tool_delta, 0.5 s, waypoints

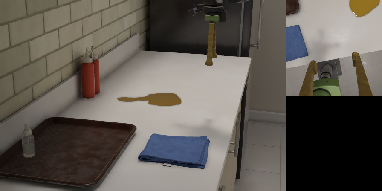R 242 410 1650, 1 100 1, 26 -1 97, 96. Camera 655, 0 32 95, 100 0 0

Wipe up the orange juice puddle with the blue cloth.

R542336575501501498500
